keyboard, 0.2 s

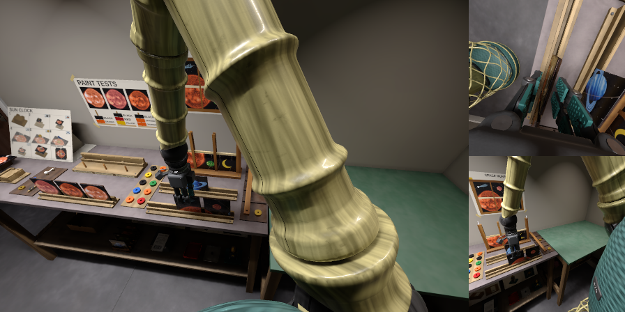R -192 561 477, 1 100 0, 14 0 99, 29. Base. Head -38 37. Camera 662, 0 60 80, 100 0 0

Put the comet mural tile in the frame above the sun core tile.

> x29
